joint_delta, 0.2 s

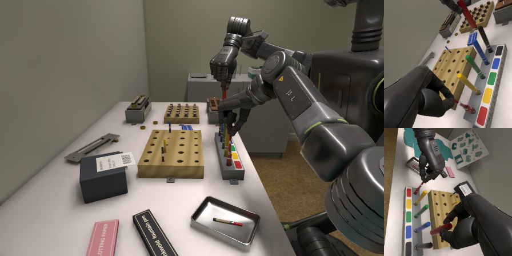R joints 121 58 -85 123 104 -67 13, 410 -131 240, 0 0 -100, 57 82 0, 2, tips 15 35 124, 16 59 126, 7 45 63, -10 43 56, -22 42 51. L joints 83 44 -62 134 62 -79 44, 411 59 151, 8 -7 -99, -74 66 -11, 0, tips 14 -42 124, 17 -51 126, 7 -43 65, -10 -41 58, -21 -40 52. Torso joints 181. Base. Camera 522 641 402, 1 -92 -39, -100 -1 1

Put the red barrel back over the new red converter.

R501499501499501499500498t502510497i501490497m500500500r500500500l500500500 L498499496500500497501500t501488496i502513495m500500499r499499498l500500499 B500500500
